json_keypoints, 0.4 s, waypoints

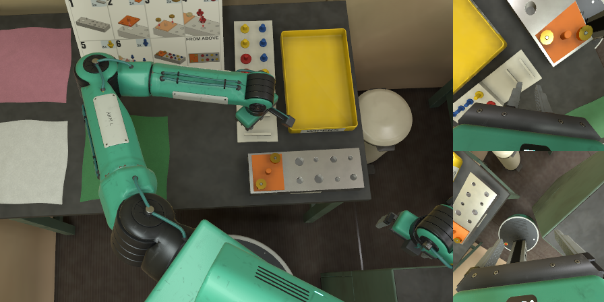R 398 -215 1094, 0 0 -100, 0 -100 0, 110. L 480 246 969, -1 -1 -100, -98 19 0, 28. Base. Camera 88 72 2221, 21 15 -97, 57 -82 0
{"right": {"points": [398.3, -214.8, 1214.3, 398.1, -149.9, 1094.3, 398.0, -279.9, 1094.3]}, "left": {"points": [480.6, 247.5, 1089.3, 456.4, 250.5, 969.4, 503.6, 241.6, 969.3]}, "base": [0.0, 0.0, 0.000]}

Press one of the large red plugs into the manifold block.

{"right": {"points": [398.3, -214.9, 1214.3, 398.2, -149.9, 1094.3, 398.1, -279.9, 1094.3]}, "left": {"points": [529.5, 289.2, 1086.3, 505.6, 282.2, 966.5, 552.1, 294.5, 966.1]}, "base": [0.1, 0.1, 0.000]}
